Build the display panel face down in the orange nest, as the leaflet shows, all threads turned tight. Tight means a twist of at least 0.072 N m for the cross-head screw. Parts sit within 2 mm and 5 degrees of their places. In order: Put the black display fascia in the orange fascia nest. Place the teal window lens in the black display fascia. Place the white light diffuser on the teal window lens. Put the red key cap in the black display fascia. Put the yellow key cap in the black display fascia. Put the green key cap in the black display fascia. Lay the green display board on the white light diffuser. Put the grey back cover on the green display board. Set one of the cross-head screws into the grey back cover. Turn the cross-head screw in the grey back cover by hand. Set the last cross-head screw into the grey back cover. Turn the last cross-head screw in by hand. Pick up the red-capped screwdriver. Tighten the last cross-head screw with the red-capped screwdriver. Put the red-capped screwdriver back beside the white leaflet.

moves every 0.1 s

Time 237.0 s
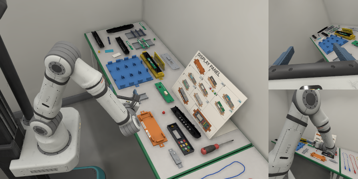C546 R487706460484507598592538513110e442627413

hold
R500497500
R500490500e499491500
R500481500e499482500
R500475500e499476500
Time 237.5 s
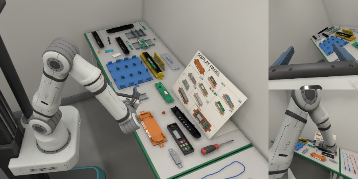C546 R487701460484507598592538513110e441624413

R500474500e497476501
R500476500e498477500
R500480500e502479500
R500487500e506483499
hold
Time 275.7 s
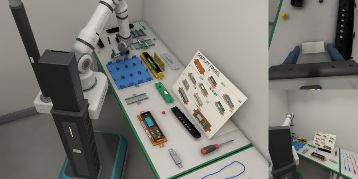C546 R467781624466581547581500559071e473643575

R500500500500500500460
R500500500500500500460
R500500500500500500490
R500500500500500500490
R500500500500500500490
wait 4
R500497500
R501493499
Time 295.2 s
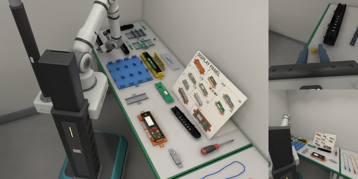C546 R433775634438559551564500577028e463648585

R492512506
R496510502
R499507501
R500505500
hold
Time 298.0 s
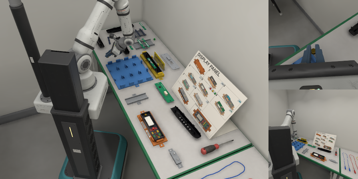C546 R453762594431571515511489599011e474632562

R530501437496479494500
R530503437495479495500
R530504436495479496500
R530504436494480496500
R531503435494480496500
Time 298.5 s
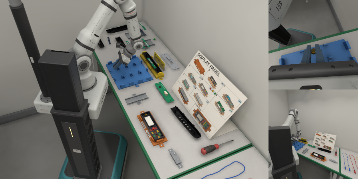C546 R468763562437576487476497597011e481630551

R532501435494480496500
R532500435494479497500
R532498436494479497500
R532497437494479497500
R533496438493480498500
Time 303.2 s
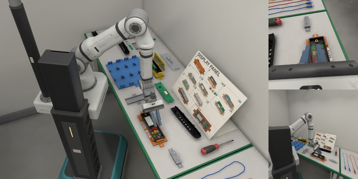C546 R534766452528558424406501466017e504642498

R532477541501486499500
R534478547501485499500
R533479550501484498500
R531480553501484498500
R527479554501483498500
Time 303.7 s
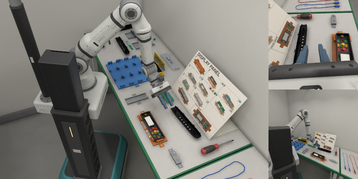C546 R551756477549558435418503442028e497633512

R525479556501483498500
R522478557501483498500
R519478559501484498500
R515477560501484498500
R512477561501483498500
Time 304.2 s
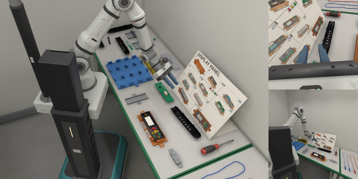C546 R560744507567557453439507421028e487626524

R509477561501483499500
R506477562501483499500
R503478562501483498500
R502481561501484498500
R505490560501485499500
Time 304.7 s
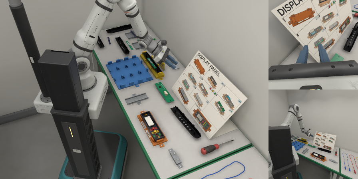C546 R562734539579556475464509407028e476620533

R509499559500486500500
R511507559499487501500
R510511559499487501500
R508513559500487501500
R506513559500488501500
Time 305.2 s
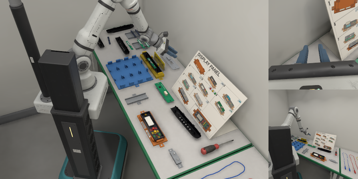C546 R567738569582557492486507401028e478625544

R503514560499488501500
R501514560499488500500
R498515560499487500500
R495515560499487500500
R492515561499487500500
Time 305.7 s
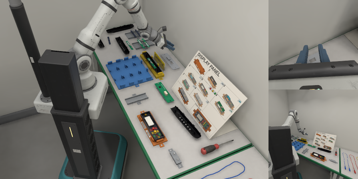C546 R566745600582557508507505400028e480634558

R490515561499488500500
R487516560499488501500
R484517559499487501500
R481517559499487500500
R478517559499487500500
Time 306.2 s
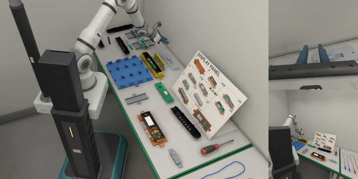C546 R558754630578558524528503404028e479644571

R475517558500488500500
R473517556500488500500
R470518555499487500500
R468519554499487500500
R466518552499488499500
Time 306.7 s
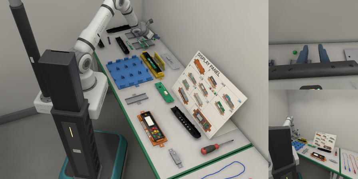C546 R543764659571559539548501412028e473655584

R467517547499489499500
R473513536499491500500
R482509523500493500500
R491504511
hold
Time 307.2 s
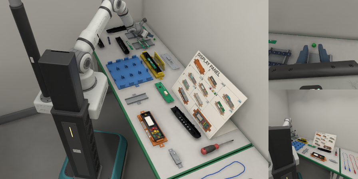C546 R533769672566558547558500418028e468663592

hold
hold
hold
R503501502
R507504504
R513509508
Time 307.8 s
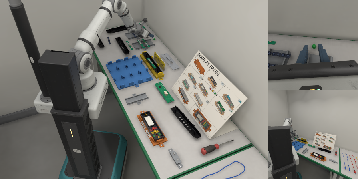C546 R535770673566559547558500419028e469664592

R517512510
R517513511
R514513509
R508512505
R504510502
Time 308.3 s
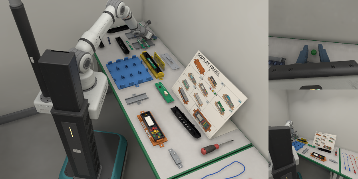C546 R542777678566559547558500418028e473674594

R501507501500500500500
R500505500
hold
hold
hold
R500499500500500500472
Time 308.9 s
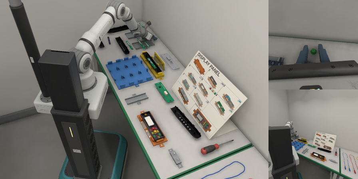C546 R542778678566559547558500418028e473676595

hold
hold
R500500500
hold
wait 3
R500497500
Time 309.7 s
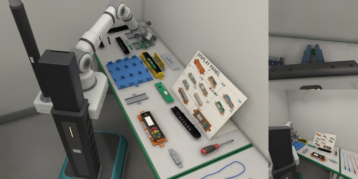C546 R542778678566559547558500418010e473676595

R501493499
R504485495500501500500
R508478488500502500500
R516475475500505501500
R524477462500508501500
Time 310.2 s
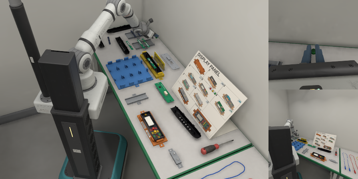C546 R546769671568559544554500416010e474668591

R529481451500511501500
R530483446499512501500
R528483443499512501500
R526483442500512501500
R523484440500512501500
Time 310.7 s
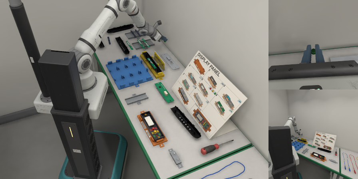C546 R561760643574560529536501407010e480655580

R520485440500512501500
R517485439500512501500
R514485438499512501500
R511485438499511501500
R509485438500511500500
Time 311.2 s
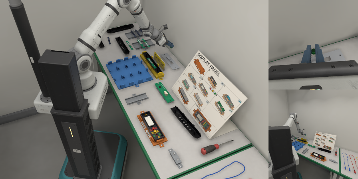C546 R568753612577562514517501401010e483643566

R506486438500512500500
R503486438500512501500
R499486438499512501500
R497487438499512500500
R494488438500512500500
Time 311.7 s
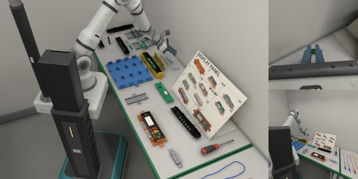C546 R569746580578562498496501400010e482632552

R492488439500512500500
R489487440500512501500
R486488441499511501500
R483489442499511500500
R481490442500512500500
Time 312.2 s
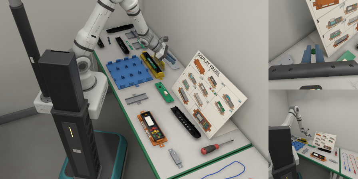C546 R562740550576562483477501403010e478623539

R480492443500512500500
R482495443500513500500
R488503442499514500500
R495510440499516500500
R499517439499518500500
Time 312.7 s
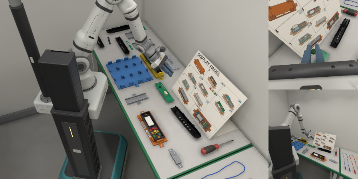C546 R556741520570563465454501411010e477619528

R500519438499518500500
R498520437499518500500
R495520437499518500500
R491520438499518500500
R488520439499518499500
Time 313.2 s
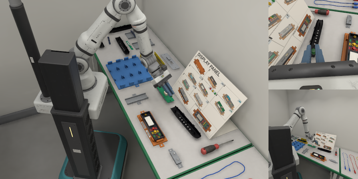C546 R553751488555562444428500430010e489626518

R484520439499518499500
R481520440499518499500
R477520442499517500500
R474520444498517500500
R471520446498517500500
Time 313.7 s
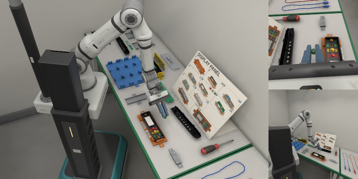C546 R542761458536560429411500455010e499635503

R470519449498517499500
R474519459499514499500
R480518471499510500500
R489515486
R495510495
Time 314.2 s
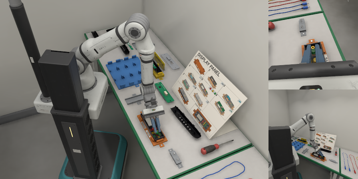C546 R532770442523559423404500472010e504643491

hold
R500502500
hold
hold
R501501501500501500500
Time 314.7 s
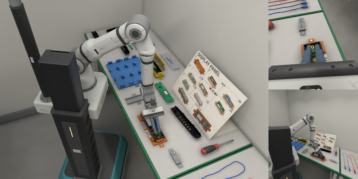C546 R532771442523559423404500472010e505645490

R501503501
R501505500
R500507500
R500508500
R500508501
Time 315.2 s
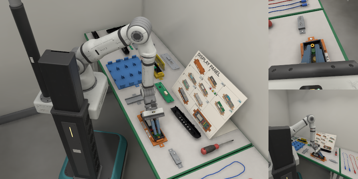C546 R532774442522559422404500472010e507647490

R500505500
R500503500
hold
R500501500500500500510
R500500500500500500507
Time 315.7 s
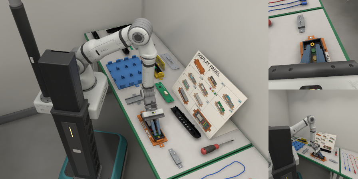C546 R532776442522559422404500472017e508649490

hold
hold
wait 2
R500497500
R501492501
R503482504
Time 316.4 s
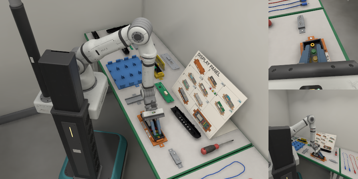C546 R532774442522559422404500472017e507648490

R507475509499499500500
R515473521499499498500
R524475534498498497513
R529478545498498496500
R529481551498498496500
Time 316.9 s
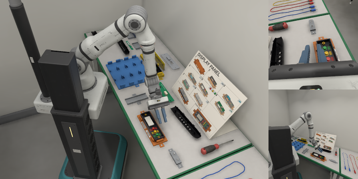C546 R541762455526556422405503470023e503639503

R526483555499498496500
R523484557500497497500
R518489559
R513497559501498499500
R508506560501498501500
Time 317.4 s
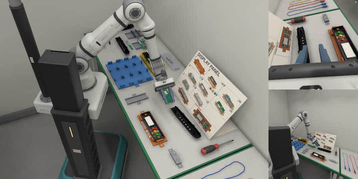C546 R552756484532555422406507467030e500637523

R503512560501497502500
R499514560501497503500
R495515560501498503500
R491515560501498504500
R489515556501498504500
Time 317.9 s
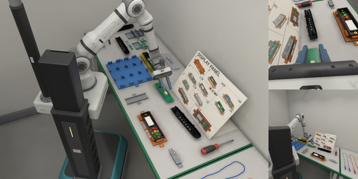C546 R550763515532557424407503463030e499643544

R490512544501498503500
R492509529
R496504514
hold
hold
